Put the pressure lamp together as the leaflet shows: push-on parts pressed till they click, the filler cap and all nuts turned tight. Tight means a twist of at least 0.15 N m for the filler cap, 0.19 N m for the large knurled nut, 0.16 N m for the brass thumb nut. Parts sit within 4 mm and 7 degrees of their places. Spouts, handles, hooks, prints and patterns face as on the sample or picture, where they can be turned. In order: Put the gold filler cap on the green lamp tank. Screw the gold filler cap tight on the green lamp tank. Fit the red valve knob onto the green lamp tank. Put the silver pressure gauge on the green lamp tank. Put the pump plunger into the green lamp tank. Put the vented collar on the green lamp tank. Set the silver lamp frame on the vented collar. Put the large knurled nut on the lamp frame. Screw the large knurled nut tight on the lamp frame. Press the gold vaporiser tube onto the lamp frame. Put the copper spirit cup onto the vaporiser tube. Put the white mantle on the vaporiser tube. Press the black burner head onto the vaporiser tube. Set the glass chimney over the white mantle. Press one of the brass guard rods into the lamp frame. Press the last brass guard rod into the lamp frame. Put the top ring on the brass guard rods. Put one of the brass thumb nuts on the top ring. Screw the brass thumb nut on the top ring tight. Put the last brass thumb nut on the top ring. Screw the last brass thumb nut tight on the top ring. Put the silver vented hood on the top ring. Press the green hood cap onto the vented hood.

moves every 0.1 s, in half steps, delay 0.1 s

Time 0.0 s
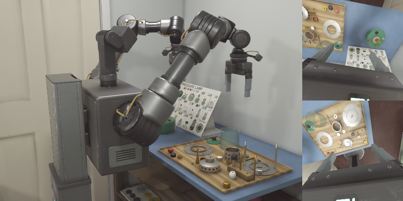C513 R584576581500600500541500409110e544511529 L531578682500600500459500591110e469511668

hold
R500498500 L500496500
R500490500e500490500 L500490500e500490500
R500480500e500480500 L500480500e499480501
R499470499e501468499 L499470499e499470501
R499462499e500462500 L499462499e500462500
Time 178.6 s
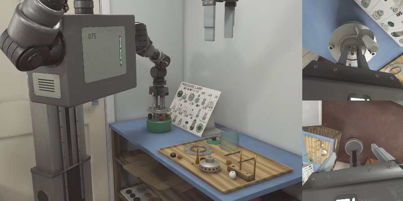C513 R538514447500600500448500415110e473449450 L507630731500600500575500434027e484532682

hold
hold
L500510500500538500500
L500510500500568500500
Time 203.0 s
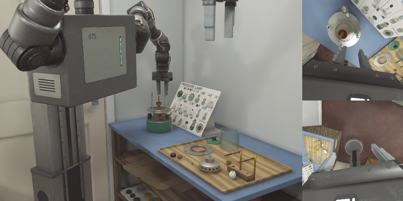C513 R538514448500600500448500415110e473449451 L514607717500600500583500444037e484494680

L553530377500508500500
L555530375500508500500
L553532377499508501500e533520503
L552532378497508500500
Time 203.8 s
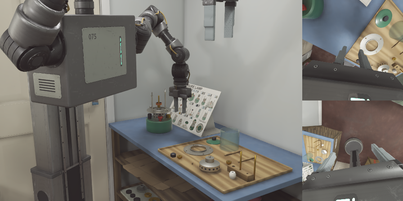C513 R538514448500600500448500415110e473449451 L535620667500600500576500434037e498500680

L552532378500508500500
L552532378500508500500
L553532377500508500500
L552530378500508500500
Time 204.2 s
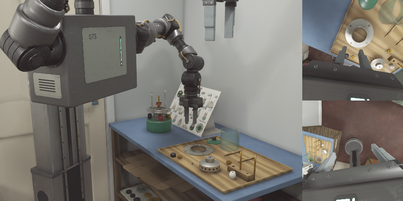C513 R538514448500600500448500415110e473449451 L546627642500600500572500430037e517510676

L553530377499508499500
L553530377500508500500
L553532377500508500500e598568420
L553532377500508500500e595560408
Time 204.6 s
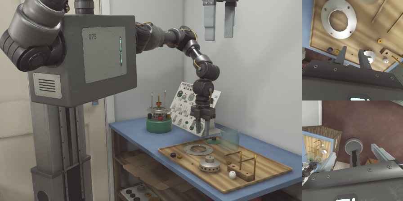C513 R538514448500600500448500415110e473449451 L557633617500600500568500426037e538525665

L552530378500508500500e588552401
L552530378500508500500
L553530377500510500500
L551530380500508500500
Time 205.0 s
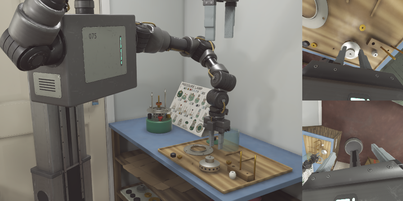C513 R538514448500600500448500415110e473449450 L569640589500600500563500422037e559539639

L548530386499508499500
L543530403499506499500
L531532427501506499500
L517534459
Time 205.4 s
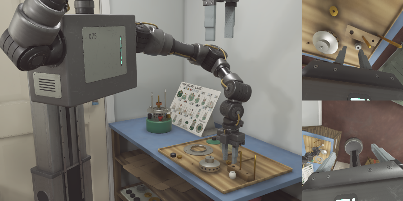C513 R538514447500600500448500415110e473449450 L577646570500600500559500419037e566545623

L507528484
L501514499
hold
hold
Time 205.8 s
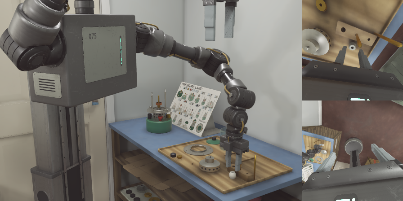C513 R538514447500600500448500415110e473449450 L579651566500600501558500419037e567549616

hold
L500516500e501502496
L500534500499502501500
L500542500
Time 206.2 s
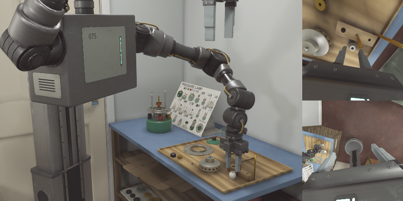C513 R538514447500600500448500415110e473449450 L579653566500600501558500419037e567549616

L501538501497500500500
L501524501
L499510501
L500502500
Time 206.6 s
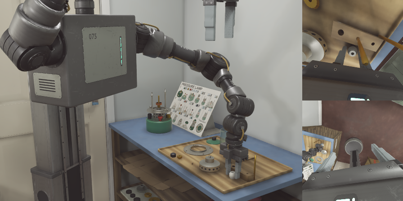C513 R538514448500600500448500415110e473449451 L579659566500600499558499419037e567553614

hold
hold
L500500500500500500497
hold
hold
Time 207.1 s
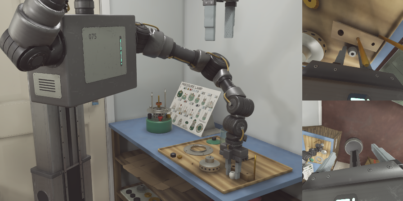C513 R538514447500600500448500415110e473449451 L579660566500600499558499419034e566553614

L499498499500500500497
hold
L500498500500500500497
L500500500
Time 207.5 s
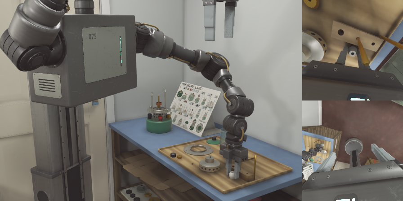C513 R538514447500600500448500415110e473449451 L579659566500600499558499419028e566553614

L500500500500500500497
hold
hold
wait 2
L500482500
